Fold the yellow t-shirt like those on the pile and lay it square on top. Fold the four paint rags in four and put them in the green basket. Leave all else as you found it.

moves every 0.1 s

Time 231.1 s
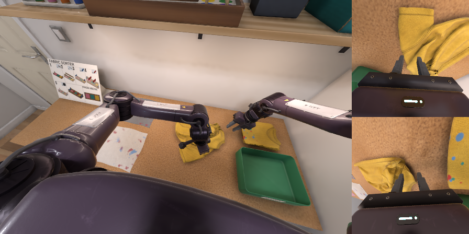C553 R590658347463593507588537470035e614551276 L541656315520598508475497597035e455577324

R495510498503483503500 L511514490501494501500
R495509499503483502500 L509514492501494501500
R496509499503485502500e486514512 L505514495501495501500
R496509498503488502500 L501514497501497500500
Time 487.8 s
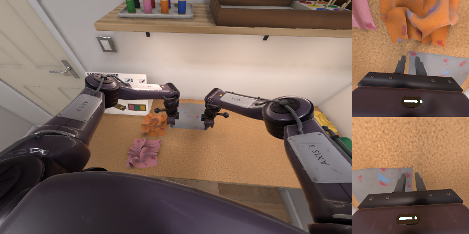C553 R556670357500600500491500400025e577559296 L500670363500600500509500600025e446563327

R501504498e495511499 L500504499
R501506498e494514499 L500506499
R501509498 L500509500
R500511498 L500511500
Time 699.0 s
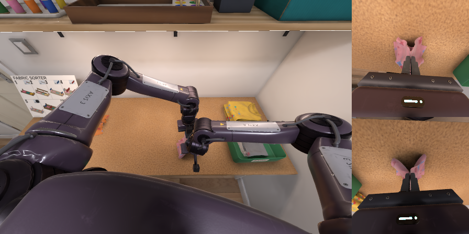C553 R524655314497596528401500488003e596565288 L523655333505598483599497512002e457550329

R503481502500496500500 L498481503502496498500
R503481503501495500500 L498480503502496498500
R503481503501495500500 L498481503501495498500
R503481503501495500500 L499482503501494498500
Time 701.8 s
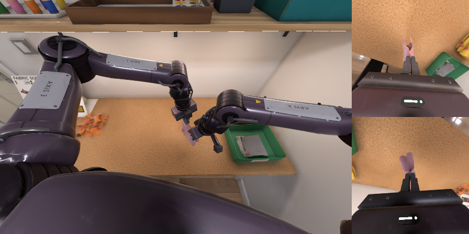C553 R529629323485594529411500454003e609548282 L521628340519598496588484545002e438537328

B501499497
B503496487
B506491472
B508486458
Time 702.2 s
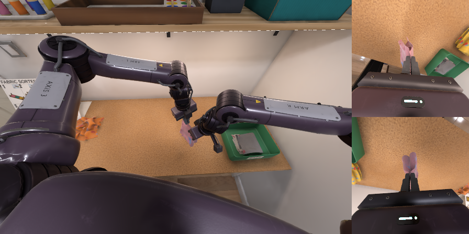C553 R530628323486595529411501454003e609548283 L521628340520598496588484545002e437537326

B510483446
B512480437
B514478432
B514477430
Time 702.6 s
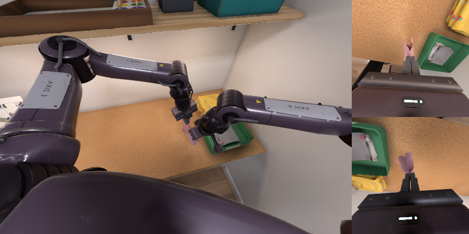C553 R529629323485595529411500454003e606548284 L521629339519598496588485546002e434537325

B513477429
B512478433
B512480440
B510484449
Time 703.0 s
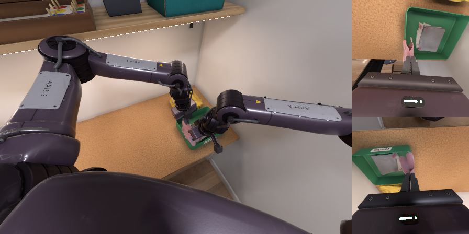C553 R529629323485594529411500453003e606548283 L520628339519598496588485546002e434537326

B508488460
B505492473
B502496488
hold
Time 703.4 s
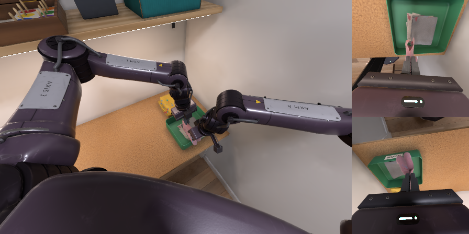C553 R529629322485594529411500453003e608548282 L520628339519598496588485546002e437537327

hold
hold
hold
hold
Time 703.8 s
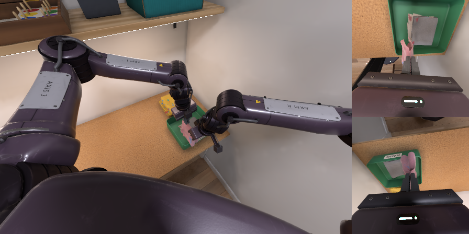C553 R529629323485595529411500454003e609548282 L521628340519598496588484546002e438537328

hold
hold
hold
hold
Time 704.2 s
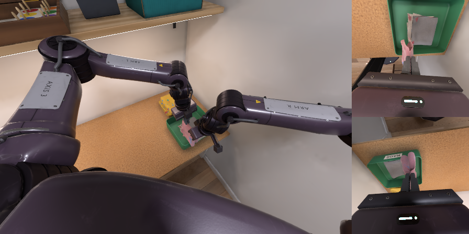C553 R529629323485595529411500454003e609548282 L521628340519598496588484546002e438537328

L500499499500500500500
R500499499
hold
hold
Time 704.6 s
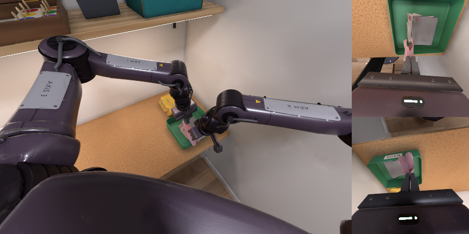C553 R529629323485595529411500454003e608548282 L521628340519598496588485546002e438537328

hold
hold
hold
hold
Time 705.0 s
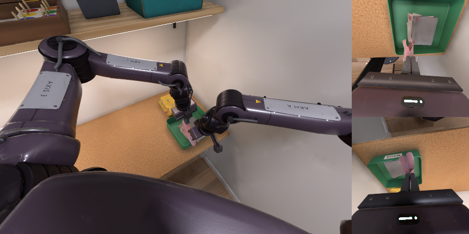C553 R529629323485595529411500454003e609548282 L521628340519598496588485546002e438537328

hold
hold
hold
hold
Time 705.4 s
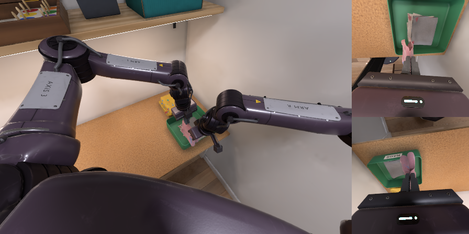C553 R529629323485595529411500454003e609548282 L521628340519598496588485546002e438537328

hold
hold
hold
hold
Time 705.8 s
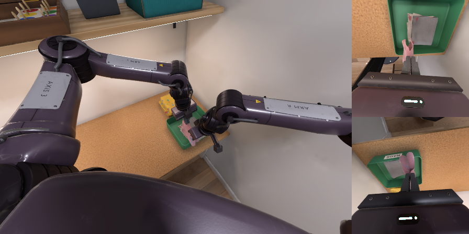C553 R529629323485595529411500454003e609548282 L521628340519598496588485546002e438537328

hold
hold
R501499501 L500499501
R503499504501500499500 L502499504
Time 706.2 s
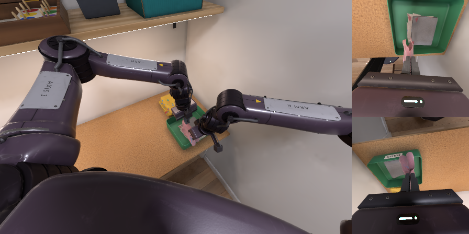C553 R530629323485595529411500454003e609548282 L521628340519598496588485546002e438537328

R505499508 L505499509501500499500
R508498512501499498500 L507499513501499498500
R511497517501499497500 L509498517501499498500
R513498521502499497500 L511498521502499498500
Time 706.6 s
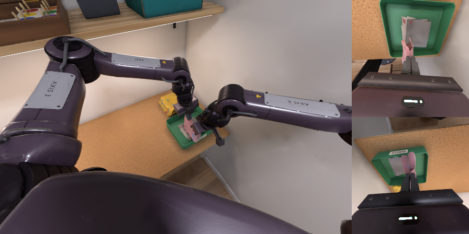C553 R534628330488594530412504452003e609548282 L525628347522598497587482547002e441538328

R514498523502499496500 L513499524503499497500
R516498524502499496500 L515499525502499497500
R516498523503499496500e498496502 L515499524502499497500
R517499522503500496500e497495503 L515499522503499497500
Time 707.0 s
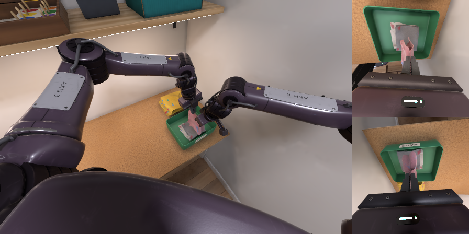C553 R540628341493594534414511451003e608546282 L531628358526596500585477547002e446539329

R517501521502500496500e497497502 L515501522503499497500
R518503522502500496500 L516503522502499497500
R519506521502500497500 L517506522502500498500
R517508519502500497500 L517508520502500498500
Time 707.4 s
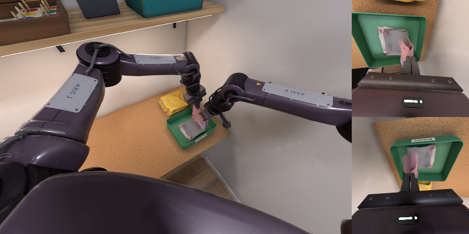C553 R548630351497593536414516451003e607546283 L539630368530595502584473547002e455541329

R515509515502500497500 L514508516502500497500
R511509511502500497500 L509509511502500497500
R506510505502500497500 L505510506
R502511501502500497500 L502511502501500499500
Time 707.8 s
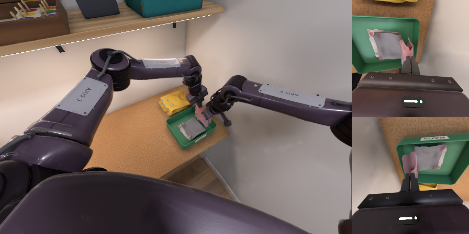C553 R552635356501592538415521451003e606548283 L543635372533594504583469547002e460545329

R501512499502501497500 L500512500501500499500
R501513499502501497500 L500512500
R501513499501500497500 L499513499501500499500
R499512498501500498500e493505504 L498512498
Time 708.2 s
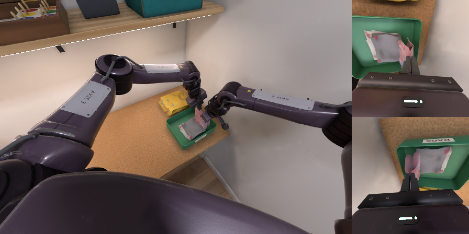C553 R553640356505592540416525452003e604551284 L543640372534594505583468546002e461549329

R494512495501500499500e493504505 L494512496e500505500
R490511492501500499500 L490511493
R487511491501500499500 L486510492
R485511490 L484511491
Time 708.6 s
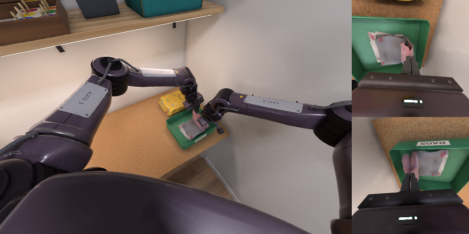C553 R548646353506591541416527452003e602553286 L539646370534594505582468546002e457550329

R485511490500500499500 L484511491
R485512489500500499500 L484512490
R485512489501500499500 L484513490500500501500
R484511489501500499500 L484512490
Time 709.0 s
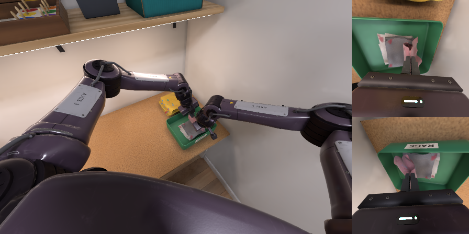C553 R542651349507591542417528452003e598557288 L532651366534594504583468546002e450553329

R483512489 L483512490
R484512489 L483512490
R485512489500500499500 L484513490500500501500
R485512490501500499500 L485513491
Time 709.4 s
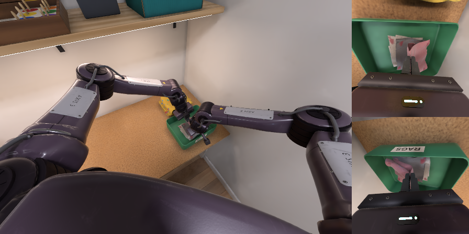C553 R535657345508590542417529452003e593561291 L525657362533594504583469547002e444555329

R486513491501500499500e485508505 L486513491
R488513491e485508504 L486513491
R489512492500500499500e487509503 L488512493
R490511493e488509502 L490511494
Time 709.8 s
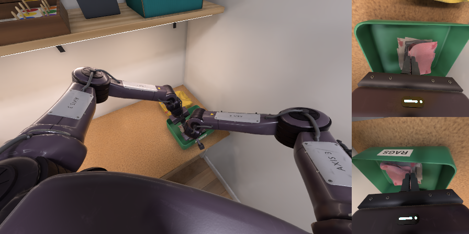C553 R529663342509590542417531453003e587565292 L520663359533594504583469547002e440557328

R493509494e491507501 L492509495
R495507494 L495507495
R497505496 L496505496
R498503497501501500500 L497503498
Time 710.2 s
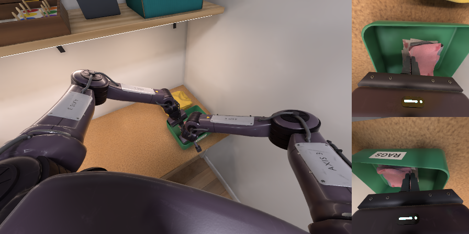C553 R527667341509590542417531453003e584568293 L517667357533594504583469547002e438559327

R499502498 L499502499
L500501499
L500500499
hold
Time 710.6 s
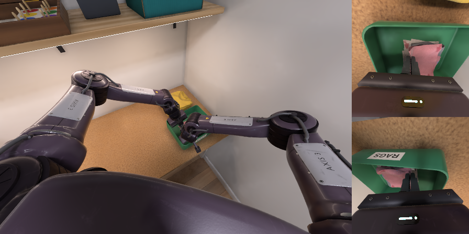C553 R526668341509590543417531453003e584568293 L517668357533594504583469547002e438560327

hold
R500500498
L500500499
R500500498
R500500498500500500510 L499500499500500500510
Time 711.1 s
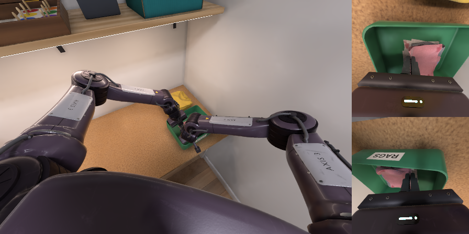C553 R526668341509590543417531453003e584569293 L517668357533594504583469547002e438560327

R500500498500500500507 L499500499500500500507
hold
L500499499
hold
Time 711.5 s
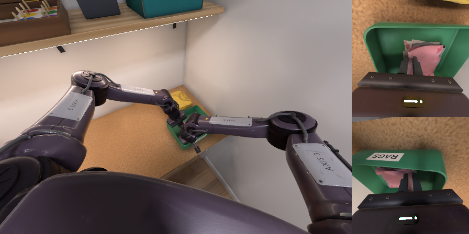C553 R526668340509590543417531453010e584569293 L516668357533594504583469547012e437560327

R500498499500500500497
hold
R500499499500500500505
hold
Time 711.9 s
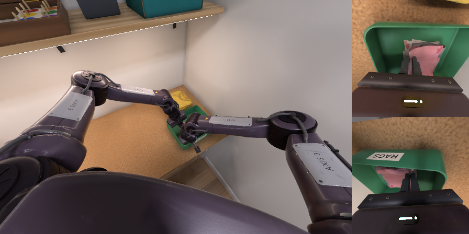C553 R526668341509590542417531453004e583569293 L516668357533594504583469547008e437560327

hold
hold
hold
R501499499501500500509 L500499498500500500509
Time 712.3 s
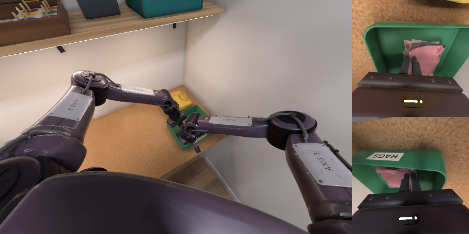C553 R526668341509590542417531453008e583569293 L517668357533594504583469547008e437560327

hold
R500499499500500500500
hold
R500499498500500500509 L500499499501500500509
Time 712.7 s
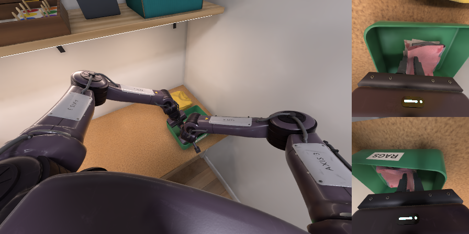C553 R526668341509590543417531453017e583569293 L516668357533594504583469547017e437560327

hold
R500498498 L499498498
R499494498 L498495498
R497490498500500501500 L497490497499500501500
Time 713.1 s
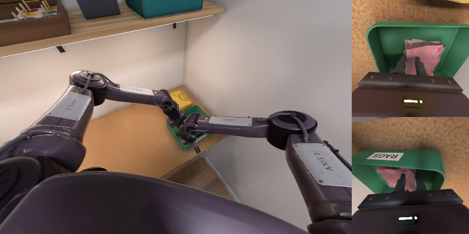C553 R525667340509590543417531453026e583569293 L516667357533594505583469546026e436559327

R496486497 L497485497
R497483496499500501494 L497482497499500501493
R499480497498500504500 L498480498499500503500
R503478498496500507488e517486497 L501478500498500504488e510485504
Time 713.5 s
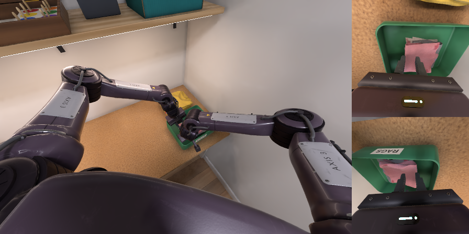C553 R524660339506591541416527453026e586566292 L515660356531595503584472547026e435555327

R506477499496500507500 L503478503497500505500
R507478499496500507486 L503478505498500505489
R506482498496500506500 L503480504498500503500
R505485498497500504500 L503484503498500502500
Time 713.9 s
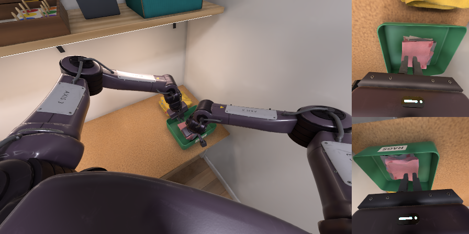C553 R526651339497593536414515451011e594561290 L515651359525597500585478548011e438549328

R503489498499500502500 L502489501499500502500
R502493499499500502500 L501493501
L500497500500500501500
R501498500500500500503 L500499499500500501503
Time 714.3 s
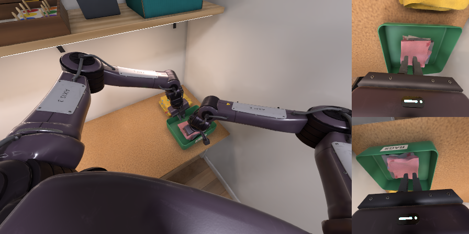C553 R527648339494594534414512451011e597559289 L516647359523597499585481548011e440547329

R500499499 L500499498500500500500
hold
L500499499
R500499499500500500496 L500499499500500500496
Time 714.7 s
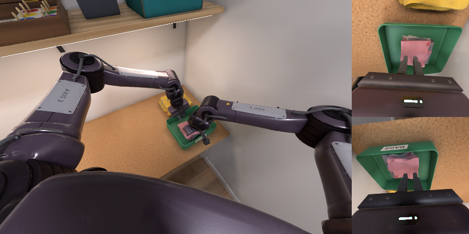C553 R527647339494594534414512451014e597559289 L516647359523597499585481548014e440547328

hold
hold
hold
hold
hold
